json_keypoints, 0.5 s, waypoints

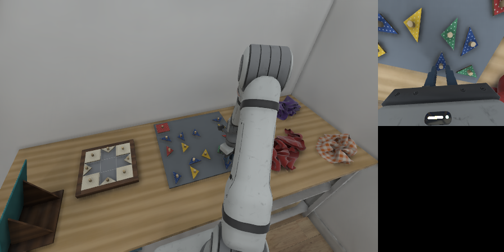R 462 -218 849, 0 0 -100, 34 -94 0, 22. Base. Camera 3 126 1577, 70 -21 -68, -29 -96 0
{"arm": {"points": [461.5, -217.2, 969.3, 454.5, -198.0, 849.3, 468.6, -237.1, 849.4]}, "base": [0.0, 0.0, 0.000]}

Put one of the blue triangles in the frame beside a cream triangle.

{"arm": {"points": [461.5, -217.2, 949.5, 454.5, -197.9, 829.5, 468.6, -237.1, 829.6]}}
